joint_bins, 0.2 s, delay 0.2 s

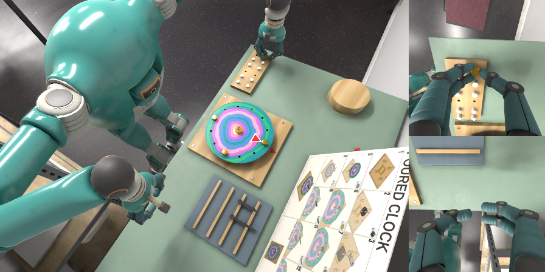R joints 103 104 -59 127 -69 93 -39, 383 -320 971, 1 1 -100, 0 -100 -1, 15, tips 0 -16 129, 12 15 130, -12 16 130. L joints 103 94 -77 116 -80 83 41, 450 331 883, -1 1 -100, 100 -8 -1, 8, tips 0 13 145, 12 -12 147, -12 -11 146. Torso joints 389. Base. Camera 605 -329 1594, -27 33 -90, 88 46 -10

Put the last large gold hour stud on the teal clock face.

128 128 128 128 128 128 128 30 128 128 128 128 128 128 128 128 128 134 113 134 128 129 136 107 0 128 128 128 128 128 128 128 128 128 128 128 128 128
